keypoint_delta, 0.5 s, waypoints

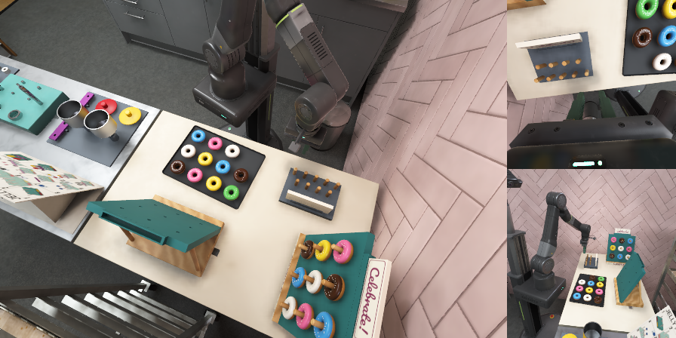R 143 704 393, 0 100 1, -91 -1 41, 26. Base. Camera 888, -1 91 41, 100 1 0

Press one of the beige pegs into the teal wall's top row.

R504593479503499499501500495
